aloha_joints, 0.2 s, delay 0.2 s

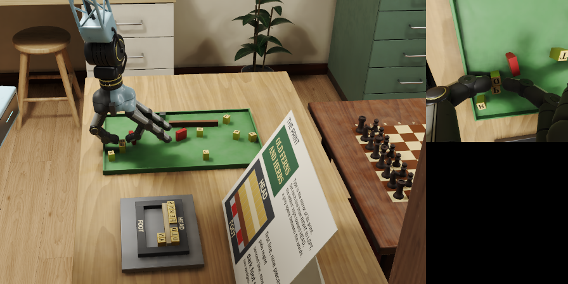R joints -29 28 11 137 -42 13 74, 432 272 29, 12 1 -99, 99 9 12, 16, tips 0 -20 158, 30 125 157, 0 18 160, -30 124 157. Torso joints 514. Camera 698 -1245 1030, -1 84 -55, 100 3 3
[-0.498, 0.486, 0.188, 2.393, -0.731, 0.223, 1.285, 0.10, 0.000, -0.020, 0.158, 0.030, 0.125, 0.157, 0.000, 0.018, 0.160, -0.030, 0.124, 0.157, 0.514]

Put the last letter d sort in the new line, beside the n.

[-0.507, 0.487, 0.180, 2.394, -0.735, 0.219, 1.290, 0.06, 0.000, -0.015, 0.158, 0.030, 0.125, 0.157, 0.000, 0.014, 0.160, -0.030, 0.125, 0.157, 0.514]
